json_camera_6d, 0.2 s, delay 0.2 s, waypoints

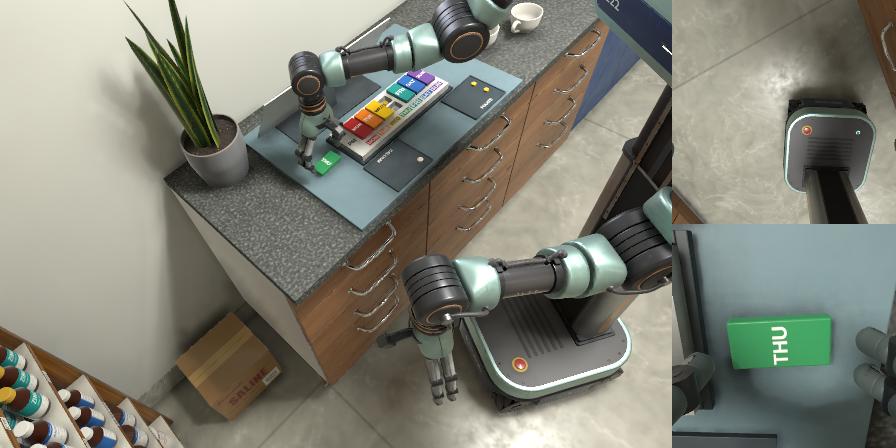R -30 -173 1164, 13 57 81, -66 66 -35, 83, tips 0 -50 145, 12 49 147, -12 50 147. L 155 215 798, 13 56 82, -24 -78 57, 126, tips 0 75 145, 12 -74 147, -12 -74 147. Base. Camera 918, -13 -56 -82
{"right": {"position": [-0.030, -0.173, 1.164], "rotation": [0.738, 0.494, -0.460, -0.663, 0.660, -0.353], "gripper": 0.083, "thumb": [0.000, -0.050, 0.145], "index": [0.012, 0.049, 0.147], "middle": [-0.012, 0.050, 0.147]}, "left": {"position": [0.155, 0.215, 0.798], "rotation": [-0.962, 0.272, -0.034, -0.242, -0.783, 0.573], "gripper": 0.126, "thumb": [0.000, 0.075, 0.145], "index": [0.012, -0.074, 0.147], "middle": [-0.012, -0.074, 0.147]}, "base": [0.000, 0.000, 0.000]}

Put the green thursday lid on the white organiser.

{"right": {"position": [-0.031, -0.171, 1.165], "rotation": [0.738, 0.495, -0.460, -0.663, 0.660, -0.353], "gripper": 0.084, "thumb": [0.000, -0.050, 0.145], "index": [0.012, 0.050, 0.147], "middle": [-0.012, 0.050, 0.146]}, "left": {"position": [0.154, 0.215, 0.799], "rotation": [-0.962, 0.273, -0.034, -0.242, -0.783, 0.573], "gripper": 0.126, "thumb": [0.000, 0.075, 0.145], "index": [0.012, -0.074, 0.147], "middle": [-0.012, -0.074, 0.147]}, "base": [-0.001, 0.000, 0.000]}
